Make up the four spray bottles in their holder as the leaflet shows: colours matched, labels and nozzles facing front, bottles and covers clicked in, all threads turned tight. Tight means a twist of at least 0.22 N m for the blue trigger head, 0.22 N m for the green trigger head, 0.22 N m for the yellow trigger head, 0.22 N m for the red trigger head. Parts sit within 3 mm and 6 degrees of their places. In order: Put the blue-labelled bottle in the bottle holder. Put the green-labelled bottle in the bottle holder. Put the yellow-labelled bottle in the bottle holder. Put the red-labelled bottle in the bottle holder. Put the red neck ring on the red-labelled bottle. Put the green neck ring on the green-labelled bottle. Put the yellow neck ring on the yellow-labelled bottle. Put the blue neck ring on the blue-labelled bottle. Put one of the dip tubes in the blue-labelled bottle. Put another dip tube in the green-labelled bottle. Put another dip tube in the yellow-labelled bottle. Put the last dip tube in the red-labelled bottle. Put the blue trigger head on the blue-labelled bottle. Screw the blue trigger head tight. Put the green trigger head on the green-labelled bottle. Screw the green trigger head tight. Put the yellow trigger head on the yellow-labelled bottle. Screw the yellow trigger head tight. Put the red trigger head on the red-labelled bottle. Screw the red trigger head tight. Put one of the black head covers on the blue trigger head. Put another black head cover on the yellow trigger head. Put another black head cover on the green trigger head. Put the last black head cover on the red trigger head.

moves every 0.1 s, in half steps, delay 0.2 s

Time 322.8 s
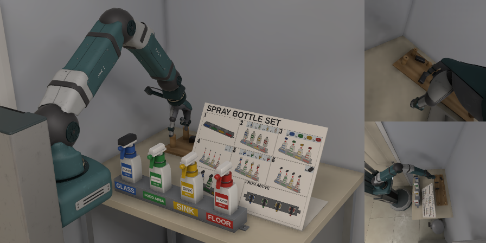C522 R494690698486599498558510581051t515502624i515592625m506544574e456580613

R548538542508502494500
R536534532
R523532522
R512524511
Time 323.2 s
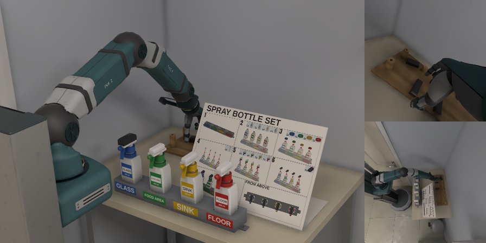C522 R505699708491600504559502581051t515502624i515592625m506544574e462597618

R504516504
hold
hold
hold
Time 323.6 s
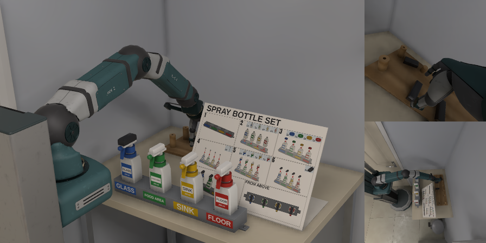C522 R509705713492600505559500581051t515502624i515592625m506544574e463605619

hold
hold
R501516501
R503530500
R501536499
